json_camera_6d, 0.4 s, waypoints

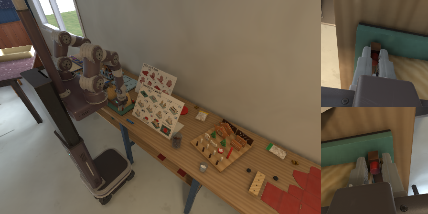R -331 7 1410, -15 65 75, -65 50 -57, 25. L -517 -99 1532, 15 82 55, 65 -50 57, 13. Base. Camera 993, 0 -76 -65
{"right": {"position": [-0.331, 0.007, 1.410], "rotation": [0.742, 0.571, -0.350, -0.654, 0.502, -0.566], "gripper": 0.025}, "left": {"position": [-0.517, -0.099, 1.532], "rotation": [-0.742, -0.271, 0.613, 0.653, -0.497, 0.571], "gripper": 0.013}, "base": [0.000, 0.000, 0.000]}

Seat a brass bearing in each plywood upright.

{"right": {"position": [-0.331, 0.008, 1.412], "rotation": [0.742, 0.569, -0.354, -0.654, 0.500, -0.568], "gripper": 0.025}, "left": {"position": [-0.517, -0.097, 1.533], "rotation": [-0.742, -0.269, 0.614, 0.653, -0.493, 0.574], "gripper": 0.025}, "base": [0.000, 0.000, 0.000]}
